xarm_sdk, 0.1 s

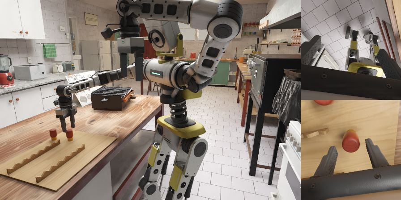R 506 -276 86, 0 0 -100, -75 -67 0, 56. L 341 216 427, 0 0 -100, 0 -100 0, 110. Base. Camera 615 837 527, -47 -84 -27, -87 49 -1
right.set_servo_cartesian([506.4, -276.0, 85.6, -180.0, 0.1, -48.2])
right.set_gripper_position(430)
left.set_servo_cartesian([340.9, 216.3, 427.0, 180.0, -0.1, 0.1])
left.set_gripper_position(850)
base.move(0.0, 0.0, 0.0)

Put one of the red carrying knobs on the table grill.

right.set_servo_cartesian([506.3, -277.0, 54.6, -179.9, 0.0, -48.2])
left.set_servo_cartesian([341.0, 216.2, 427.0, 180.0, -0.1, 0.1])
